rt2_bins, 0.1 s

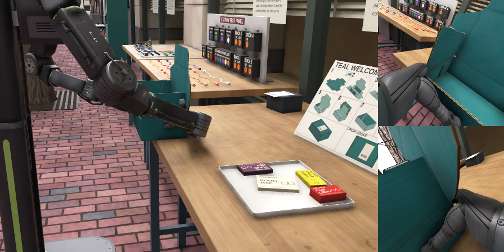R 448 -91 849, -55 75 -36, 80 60 3, 81, tips 13 -23 97, 18 97 99, 3 99 100, -11 99 96, -24 96 80. L 344 78 848, 65 -57 -50, -62 -78 9, 81, tips 14 19 98, 18 -102 97, 3 -100 100, -11 -98 97, -23 -94 81. Base. Camera 156 -1387 1236, 24 93 -29, 97 -25 1

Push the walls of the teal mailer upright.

0 130 125 128 128 128 113 0 128 129 128 128 128 128 128 128 128 128 128 128 128 128 128 128 128 128 128 128 128 0 128 128 128 128 128 128 128 128 128 128 128 128 128 128 128 128 128 128
